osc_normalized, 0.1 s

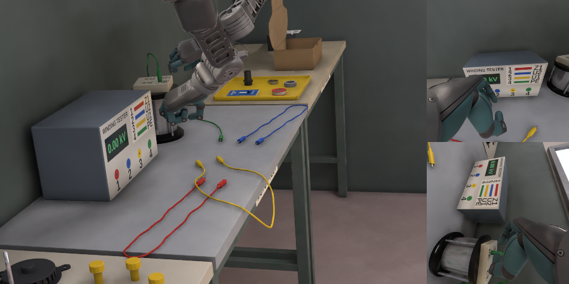R 255 -125 989, 66 -41 -63, 57 82 6, 12, tips 17 28 106, 17 66 108, 6 44 74, -10 40 66. L 137 200 937, 15 -46 -88, -96 -29 -1, 11, tips 17 -28 106, 17 -66 108, 6 -43 75, -10 -40 66. Base. Camera -439 1764 1422, 29 -90 -31, -96 -28 -9

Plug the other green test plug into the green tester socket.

[-0.089, -0.011, -0.005, 0.083, 0.061, -0.042, 0.76, 0.000, 0.000, 0.000, 0.000, 0.000, 0.000, 0.000, 0.000, 0.000, 0.000, 0.000, 0.000, -0.001, 0.000, 0.006, 0.000, 0.000, 0.000, 0.76, 0.000, 0.000, 0.000, 0.000, 0.000, 0.000, 0.000, 0.000, 0.000, 0.000, 0.000, 0.000, 0.000, 0.000, 0.000]
